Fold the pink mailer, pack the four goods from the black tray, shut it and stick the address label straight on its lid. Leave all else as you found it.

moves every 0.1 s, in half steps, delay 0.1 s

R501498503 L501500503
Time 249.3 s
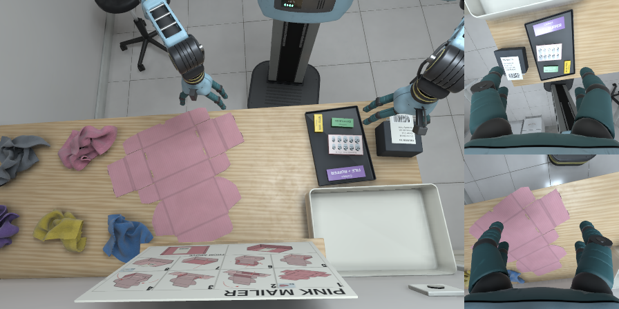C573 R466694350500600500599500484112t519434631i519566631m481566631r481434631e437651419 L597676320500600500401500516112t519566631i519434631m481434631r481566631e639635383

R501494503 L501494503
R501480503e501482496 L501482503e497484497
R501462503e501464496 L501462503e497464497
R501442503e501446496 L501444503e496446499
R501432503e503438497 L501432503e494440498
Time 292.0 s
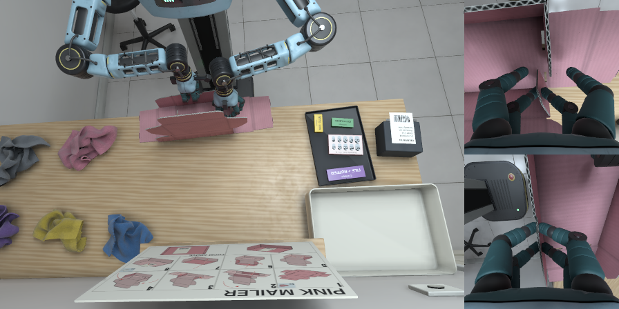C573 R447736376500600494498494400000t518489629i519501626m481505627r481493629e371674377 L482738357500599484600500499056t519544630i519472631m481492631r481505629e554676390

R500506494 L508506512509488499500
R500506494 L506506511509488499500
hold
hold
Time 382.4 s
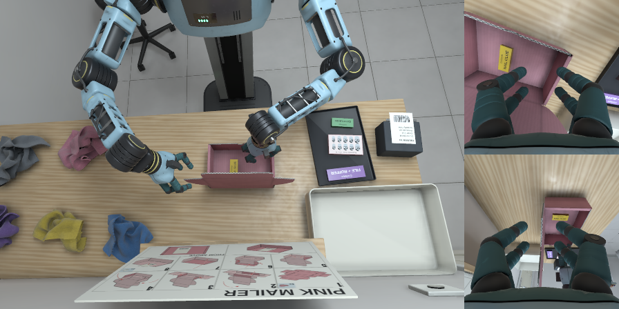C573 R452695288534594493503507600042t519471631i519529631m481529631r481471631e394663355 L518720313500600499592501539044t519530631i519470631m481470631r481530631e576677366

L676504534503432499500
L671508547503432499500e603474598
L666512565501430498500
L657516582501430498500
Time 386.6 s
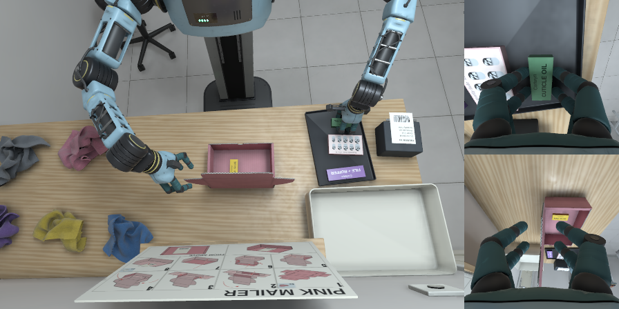C573 R453695289534594493503507600042t519471631i519529631m481529631r481471631e394663355 L589746347500600500512500599031t519522632i519475631m481476631r481524631e609657413

L499498502t500493498i500509498m500509498r500492498
Lt500488495i500518494m500518494r500484494
Lt500483494i500525491m500525491r500477492
hold
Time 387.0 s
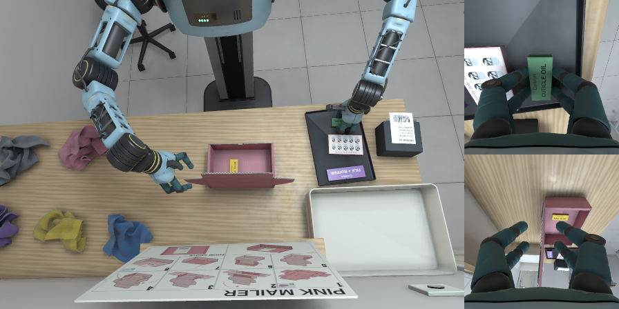C573 R453695289534594493503507600042t519471631i519529631m481529631r481471631e394663355 L589746347500600500512500599029t519520631i519476631m481477631r481522631e609657413

Lr500479492
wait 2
L497494501
L497472501500502500500
L493442497500506500500
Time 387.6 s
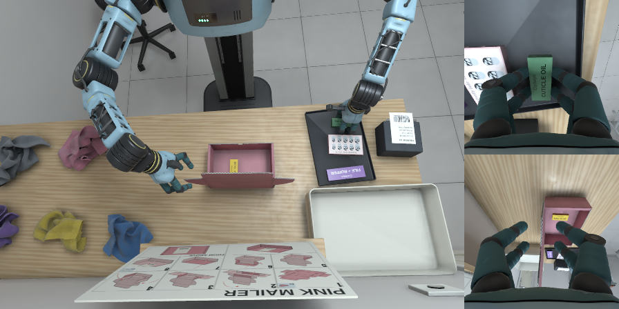C573 R453695289534594493503507600042t519471631i519529631m481529631r481471631e394663355 L589746347500600500512500599028t519520631i519476631m481477631r481521631e609657413

L478406485500518500500
L458384470500532500500
L425390446500550500500
L394412425500564500500
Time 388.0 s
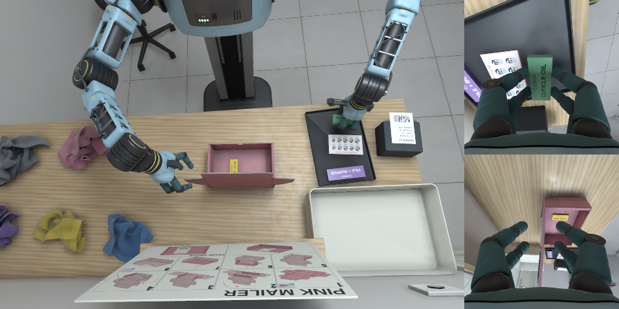C573 R453694289534594493503507600042t519471631i519529631m481529631r481471631e394663355 L583729342500600500526500597028t519520631i519476631m481477631r481521631e609655412

L371444409501572498500e463594384
L357470401501574498500e442592360
L346488401501574498500e423584355
L341496408500574500500e409564358
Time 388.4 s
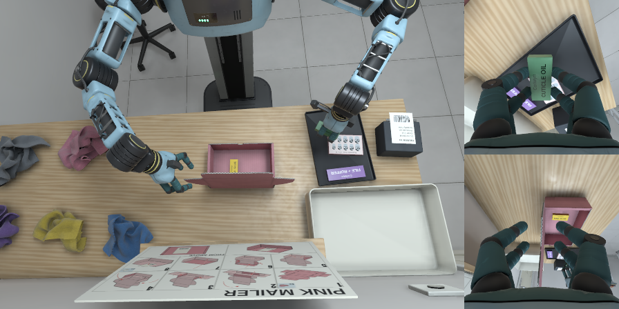C573 R453695288534594493503507600042t519471631i519529631m481529631r481471631e394663355 L562723327500600501562500579028t519520631i519476631m481477631r481521631e601669393

L334500420500576500500e396552368
L329500431497576501500
L325502442497576501500
L324504451497574501500
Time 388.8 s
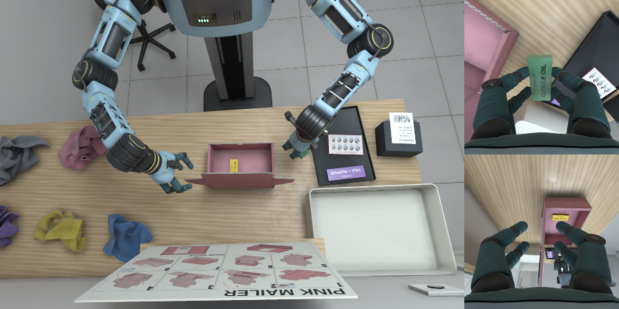C573 R452695288534594493503507600042t519471631i519529631m481529631r481471631e394663355 L536723315500600501589499546028t519520631i519476631m481477631r481521631e584677372

L330506457497570501500
L343506462497566501500
L366504470497556501500
L393502476496544500500
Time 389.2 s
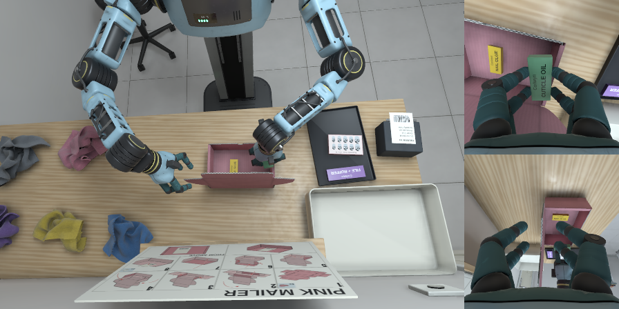C573 R452695288534594493503507600042t519471631i519529631m481529631r481471631e394663355 L510724308500600501599500510028t519520631i519476631m481477631r481521631e564677360

L432502486497528501500
L465500495
hold
Lt500486495i500524491m500523491
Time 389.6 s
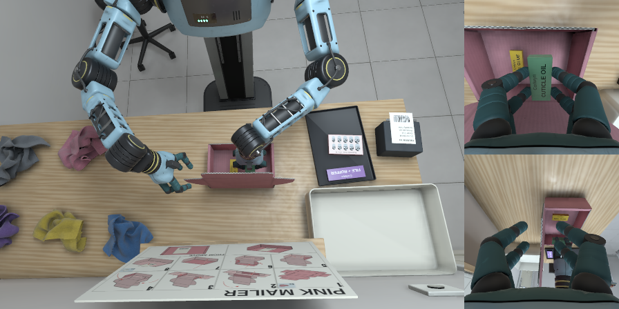C573 R452695288534594493503507600042t519471631i519529631m481529631r481471631e394663355 L501724306500600501600500498028t519520631i519476631m481477631r481521631e557676357

hold
hold
L501500503498500499500
L501502503
L501520503
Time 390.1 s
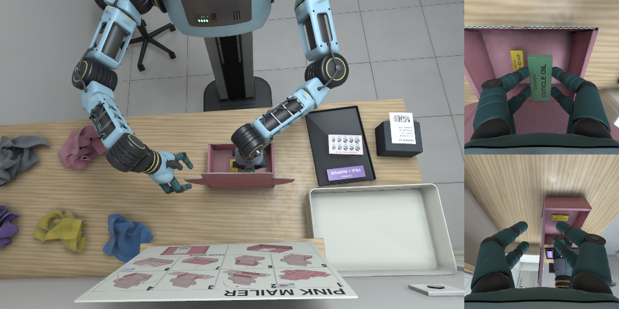C573 R452695288534594493503507600042t519471631i519529631m481529631r481471631e394663355 L501724306500600500600500498028t519520631i519476631m481477631r481521631e557676357

L501538503
L501558503
L501570503
L501576503
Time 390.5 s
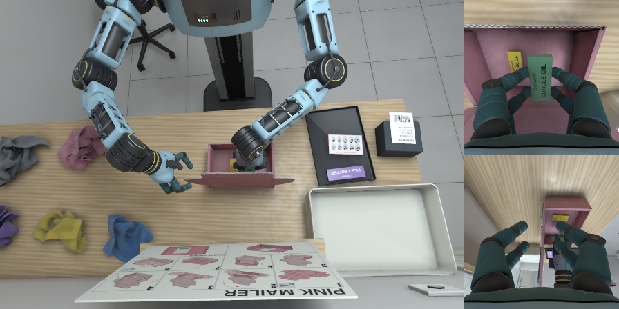C573 R452695289534594493503507600042t519471631i519529631m481529631r481471631e394663355 L501729305500600500600500498028t519520631i519476631m481477631r481521631e557678358

L501576503
L501566503
L501556503
L501534503
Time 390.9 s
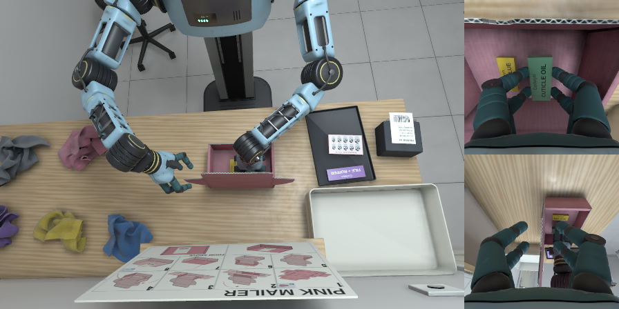C573 R452695288534594493503507600042t519471631i519529631m481529631r481471631e394663355 L501742306501600500600499498028t519520631i519476631m481477631r481521631e555683360

hold
L501504503
hold
hold
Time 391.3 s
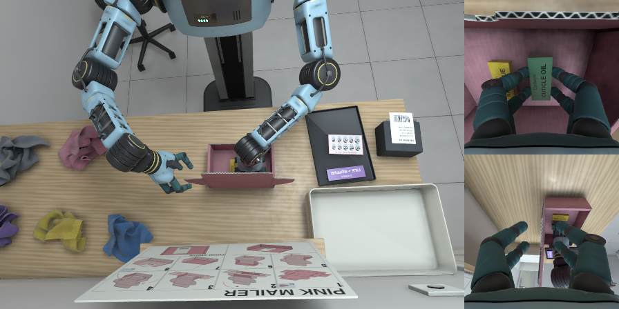C573 R452695288534594493503507600042t519471631i519529631m481529631r481471631e394663355 L501746306500600500600500498028t519520631i519476631m481477631r481521631e554684360

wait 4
L503498503
hold
hold
hold
Lt500490497i500518494m500518494r500484495
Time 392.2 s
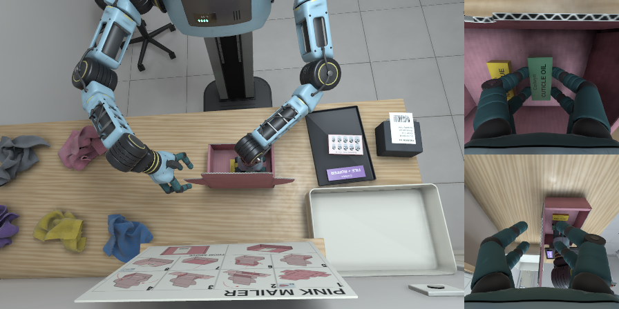C573 R452695288534594493503507600042t519471631i519529631m481529631r481471631e394663355 L501746306500600500600500498029t519521631i519476631m481477631r481522631e555684360

Lt500497499i500506498m500506498r500495498
Lt500501500i500499500m500499500r500501500
Lt500503500i500497500m500497500r500503500
Lt500505500i500495500m500495500r500505500
Lt500518500i500483500m500483500r500517500
Lt500528500i500473500m500473500r500527500
Lt500524500i500479500m500478500r500523500
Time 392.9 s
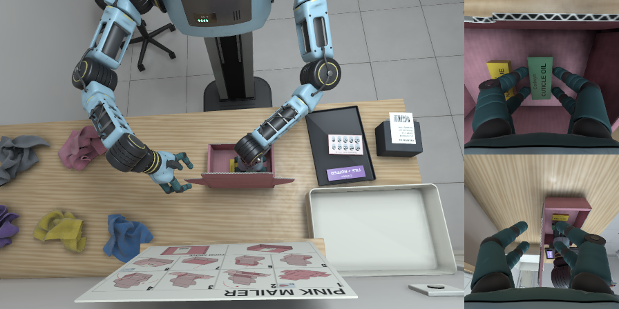C573 R452695288534594493503507600042t519471631i519529631m481529631r481471631e394663355 L501746306500600500600500498041t519527631i519470631m481471631r481528631e555684360

Lt500513500
hold
Lt500501500
L502490501
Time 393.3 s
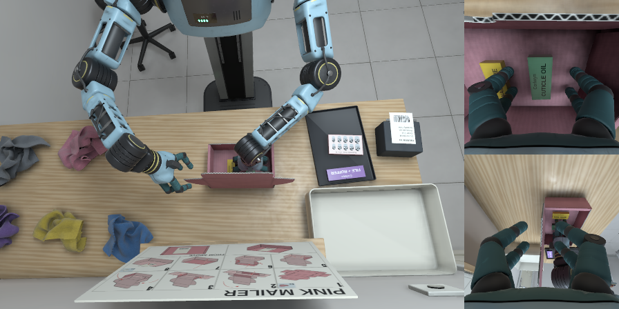C573 R452695288534594493503507600042t519471631i519529631m481529631r481471631e394663355 L501746306500600500600500498084t519550631i519450631m481450631r481549631e555684360

L502478501e503486493
L502446501
L501412503
L513380505502494501500
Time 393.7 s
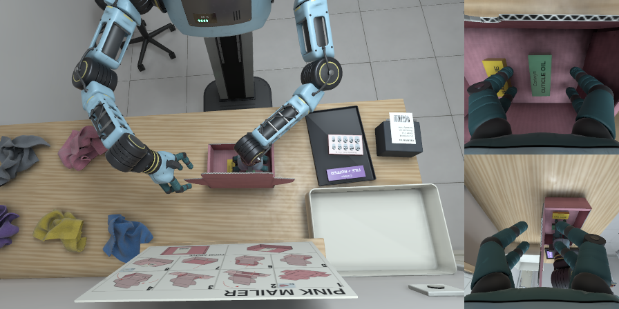C573 R452695288534594493503507600042t519471631i519529631m481529631r481471631e394664355 L501742306500600499600500498085t519551631i519450631m481450631r481550631e557682359

L529366507502484501500
L574390510502464501500
L614430516502444501500
L647468520502428501500
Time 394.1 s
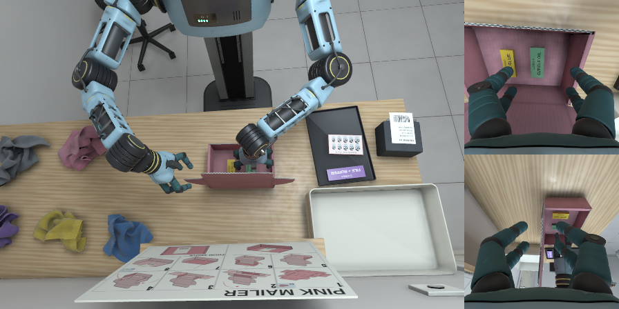C573 R452695289534594493503507600042t519471631i519529631m481529631r481471631e394664355 L508722306500600499600500510085t519551631i519449631m481449631r481550631e565676360

L662490522503420499500
L665500523501418498500e600494566
L664504525501418498500e595488570
L661508533501418498500
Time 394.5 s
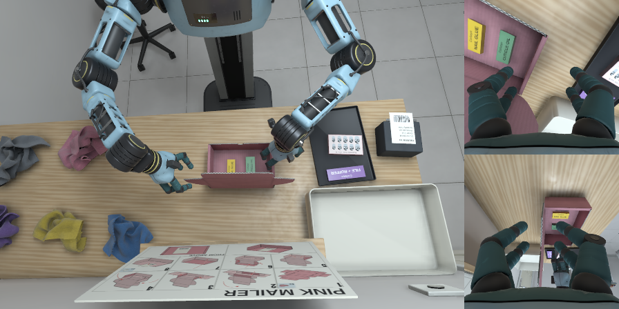C573 R452695289534594493503507600042t519471631i519529631m481529631r481471631e394664355 L530720309500600500589501546085t519551631i519449631m481449631r481550631e578677367

L659512538503418499500
L656518548503418499500
L654520551503418499500
L650526556501418498500
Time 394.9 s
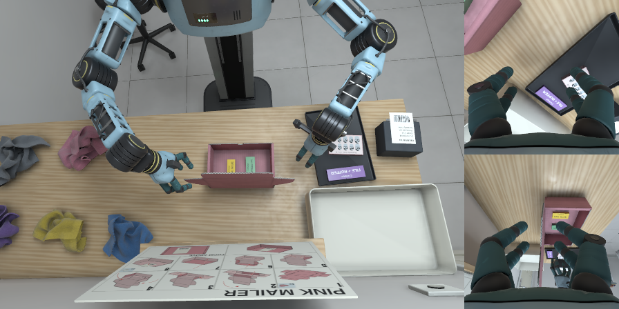C573 R452695289534594493503507600042t519471631i519529631m481529631r481471631e394663355 L559723315500600500554500584085t519551631i519449631m481449631r481550631e596673385

L646532555501422498500
L624550546500436500500
L598568535500452500500
L565576522
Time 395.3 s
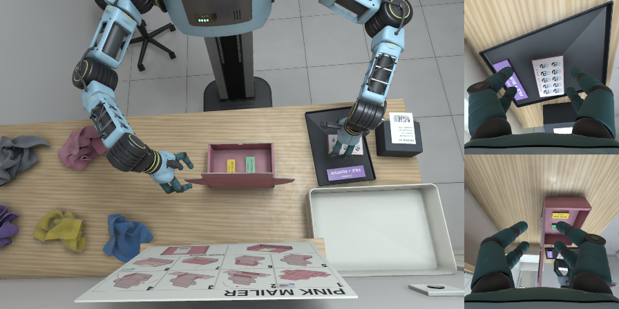C573 R453694289534594493503507600042t519471631i519529631m481529631r481471631e394663355 L582729323499600500515500599085t519551631i519449631m481449631r481550631e603669398

L538570513501486498500
L517546505
L505524504
L499506502
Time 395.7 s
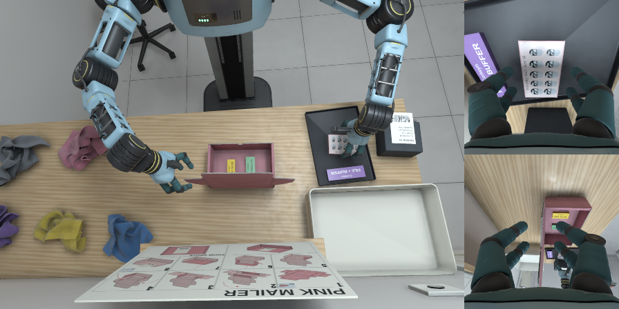C573 R453695288534594493503507600042t519471631i519529631m481529631r481471631e394663355 L589740325500600501506499600085t519551631i519449631m481449631r481550631e603671399

hold
hold
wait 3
L497498503
hold
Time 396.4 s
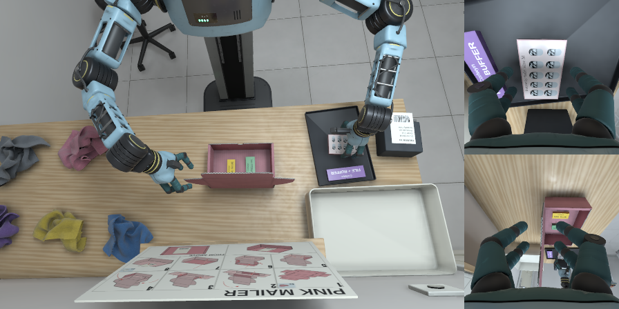C573 R453695289534594493503507600042t519471631i519529631m481529631r481471631e394663355 L588740325500600501506499600085t519551631i519449631m481449631r481550631e603671399

hold
L497498501
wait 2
L497506503
L494514504498502499500
L493528506
L496536505
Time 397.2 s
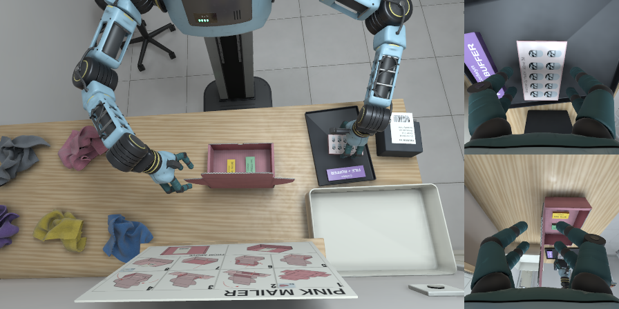C573 R453695289534594493503507600042t519471631i519529631m481529631r481471631e394663355 L588742325500600500507500600085t519551631i519449631m481449631r481550631e603672399

L499528504
L499516502500500500500
hold
hold
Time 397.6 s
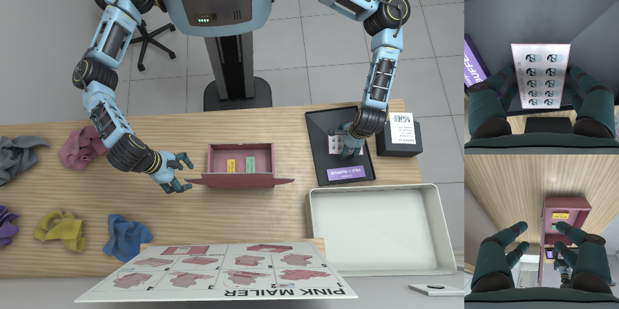C573 R453695288534594493503507600042t519471631i519529631m481529631r481471631e394663355 L588746325500600500507500600085t519551631i519449631m481449631r481550631e602673398

hold
Lt500496500i500505500m500505500r500494500
hold
Lt500496500i500505500
Lt500495500i500505500m500505500r500494500
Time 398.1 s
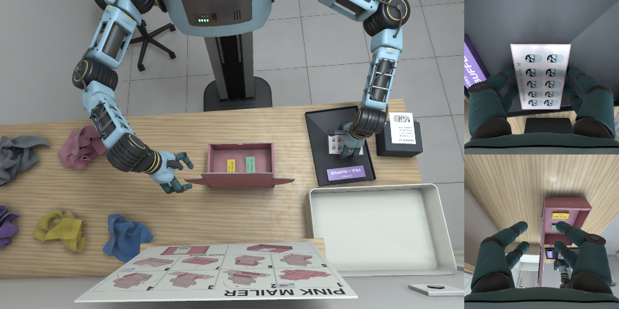C573 R453695289534594493503507600042t519471631i519529631m481529631r481471631e394663355 L588746325500600500507500600078t519547631i519453631m481453631r481545631e602673398

Li500505500m500505500r500494500
Lt500495500i500505500
Lt499500500i500500501m500499500r500500501
Lt500495500i500509500m500509500r500490500
Lt500488500i500519499m500519499r500480499
Lt500483498i500527496m500527497r500473496
Li500526497
hold
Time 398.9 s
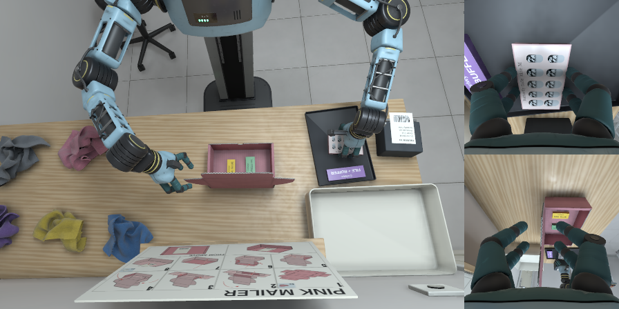C573 R453695289534594493503507600042t519471631i519529631m481529631r481471631e394663355 L588746325500600500507500600068t519541631i519457631m481457631r481541631e602673398

Lt500486499
hold
L497494501
L497472501
L494442500
L479406494
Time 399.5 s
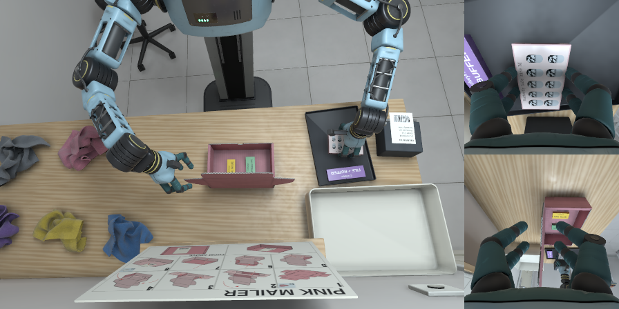C573 R453695288534594493503507600042t519471631i519529631m481529631r481471631e394663355 L588744325500600500507500600068t519541631i519457631m481457631r481541631e603673399

L456382487e501476481
L417386471500498500500
L380410460
L350444448502496501500
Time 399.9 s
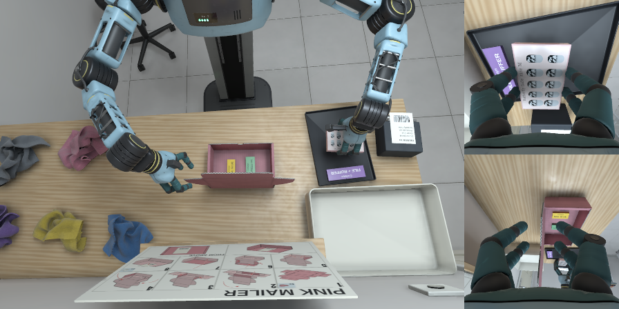C573 R453694289534594493503507600042t519471631i519529631m481529631r481471631e394663355 L580727322500600500507500600068t519541631i519457631m481457631r481541631e603669397

L334472446
L326490449
L323496457498498499500
L321500467498498499500e401526408
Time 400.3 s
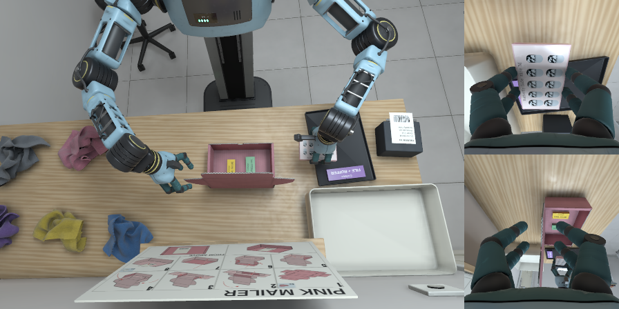C573 R453695288534594493503507600042t519471631i519529631m481529631r481471631e394663355 L553723313500600501505499600068t519541631i519457631m481457631r481541631e593676381

L320502475498498499500
L320504481
L321504484499498502500
L329504485497498501500
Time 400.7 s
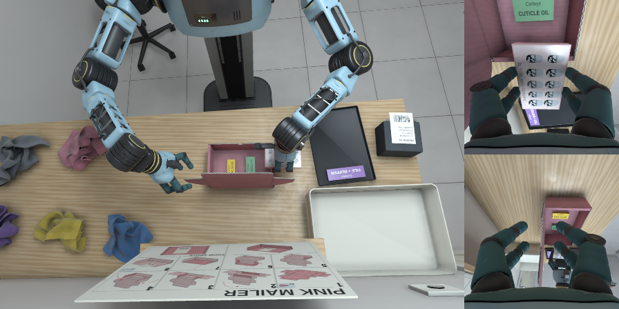C573 R452695288534594493503507600042t519471631i519529631m481529631r481471631e394664355 L521723308501600501504499600068t519541631i519457631m481457631r481541631e571680364

L342504486497496501500
L366504489
L393502492
L434500497
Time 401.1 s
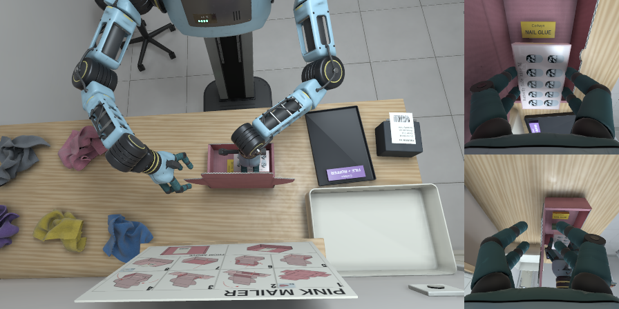C573 R452695288534594493503507600042t519471631i519529631m481529631r481471631e394664355 L497724306501600501502499600068t519541631i519457631m481457631r481541631e552680358

L468500500
hold
hold
hold
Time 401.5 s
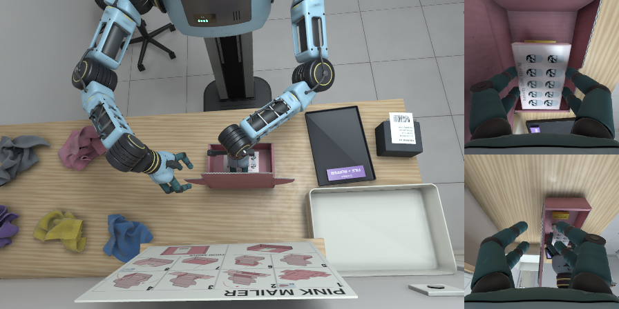C573 R452695289534594493503507600042t519471631i519529631m481529631r481471631e394664355 L493724306501600500502500600068t519541631i519457631m481457631r481541631e549680357

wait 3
L504500501
hold
hold
L503498503
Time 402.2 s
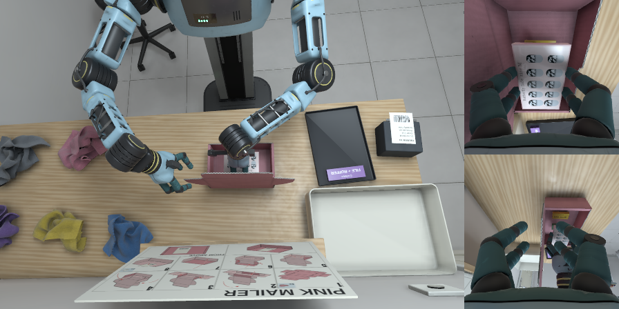C573 R452695288534594493503507600042t519471631i519529631m481529631r481471631e394664355 L493725306500600500502500600068t519541631i519457631m481457631r481541631e549680357

hold
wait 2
L501522503
L501546503
L501570503
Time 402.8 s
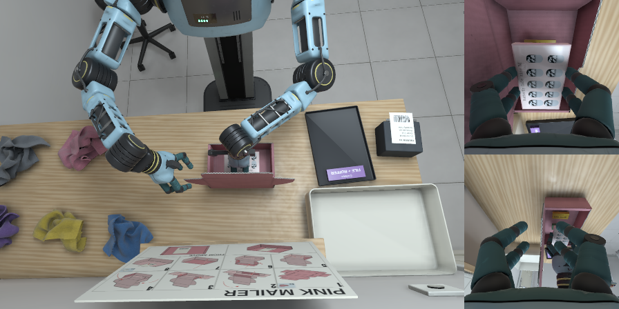C573 R452695289534594493503507600042t519471631i519529631m481529631r481471631e394664355 L493726306500600500502500600068t519541631i519457631m481457631r481541631e549681358

L501580503
L499576502e492518510
L501564503
L501542503
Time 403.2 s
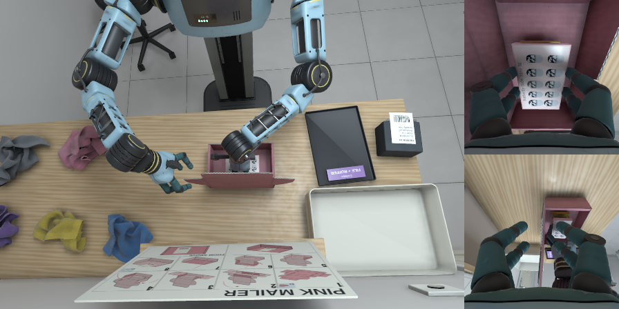C573 R452695288534594493503507600042t519471631i519529631m481529631r481471631e394663355 L493739306501600501502499600068t519541631i519457631m481457631r481541631e548685359

hold
hold
hold
hold
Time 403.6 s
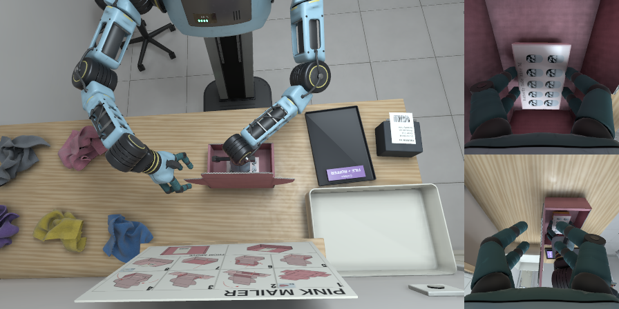C573 R452695288534594493503507600042t519471631i519529631m481529631r481471631e394663355 L493743306500600500502500600069t519542631i519457631m481457631r481542631e548685360

Lt500493500i500513499m500513499r500488499
Lt500501500i500501500m500501500r500501500
Lt500502500i500498500m500498500r500502500
Lt500504500i500496500m500496500r500504500
Lt500504500i500496500m500496500r500504500
Lr500503500
Li500499500m500499500
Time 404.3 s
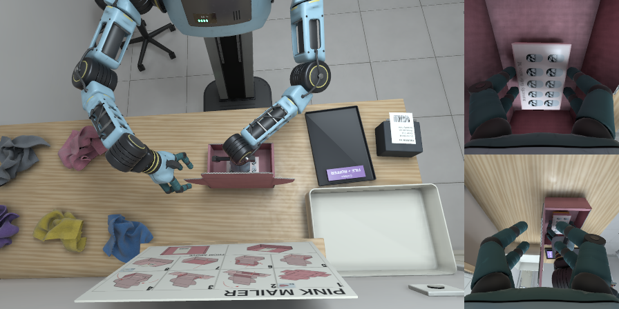C573 R452695288534594493503507600042t519471631i519529631m481529631r481471631e394663355 L493743306500600500502500600079t519547631i519452631m481452631r481547631e548685360

hold
L502492501r500501500
L502480501
L502452501
L501414503
L523388503
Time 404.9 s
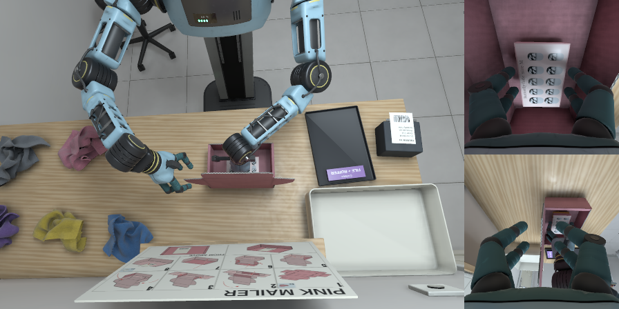C573 R452695288534594493503507600042t519471631i519529631m481529631r481471631e394663355 L493738306500600500502500600079t519547631i519452631m481452631r481547631e549684359

L561384503500498500500
L610408501502496501500
L648446501502494501500
L672478500503494499500e615488540
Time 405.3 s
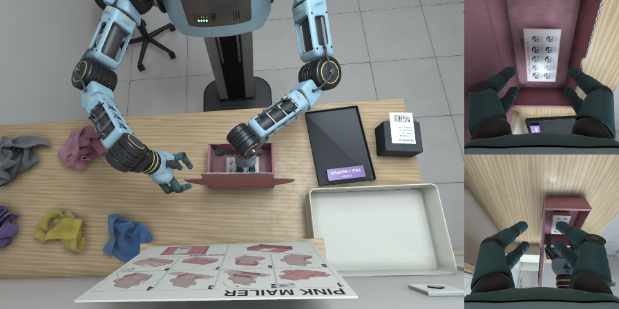C573 R452695289534594493503507600042t519471631i519529631m481529631r481471631e394663355 L503721306500600499501501600079t519547631i519452631m481452631r481547631e560680360

L682496502503494499500
L684502503501492498500
L684506503501492498500
L683510505501492498500
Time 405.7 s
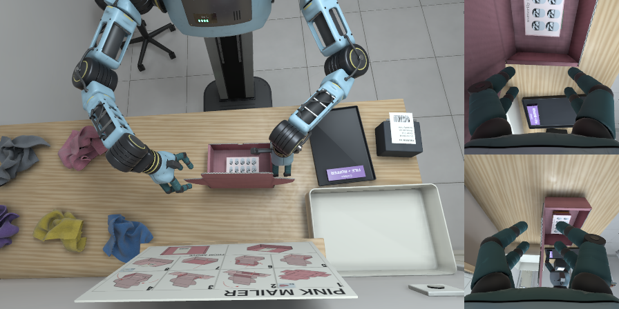C573 R452695288534594493503507600042t519471631i519529631m481529631r481471631e394664355 L532720305499600500497500600079t519547631i519452631m481452631r481547631e579678368

L681516506501494498500
L680524508501494498500
L678530507501494498500
L661544502494494498500
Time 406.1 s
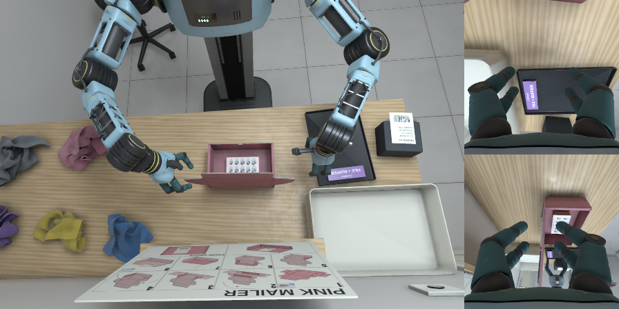C573 R452695289534594493503507600042t519471631i519529631m481529631r481471631e394664355 L562723306500600500494500600079t519547631i519452631m481452631r481547631e590676378

L633564491486494497500e528496537
L595578482480496496500
L559580476477498497500
L530562480480500496500
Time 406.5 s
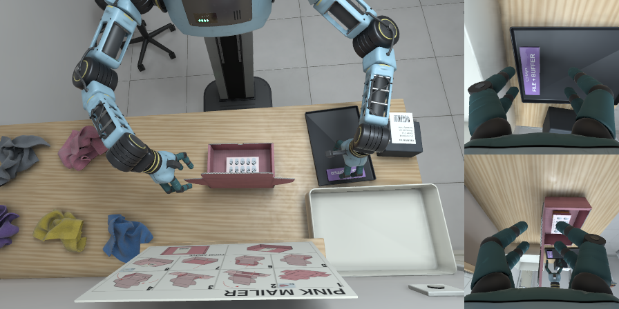C573 R453694289534594493503507600042t519471631i519529631m481529631r481471631e394663355 L583734304500600494491506599079t519547631i519452631m481452631r481547631e594676384

L510536487
L500516496
hold
hold
